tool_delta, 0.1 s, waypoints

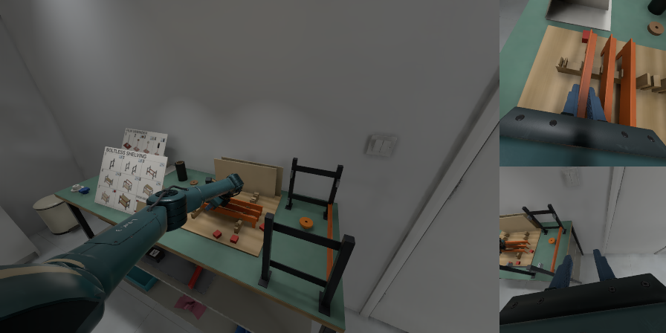R 448 122 127, 16 65 74, 98 -2 -19, 40. L -188 520 610, -61 76 21, 38 5 92, 15. Base. Head 23 27. Camera 571, 0 45 89, 100 0 0

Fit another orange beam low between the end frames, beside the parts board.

R501500499 L562496422492500508485 B500500500 E495500
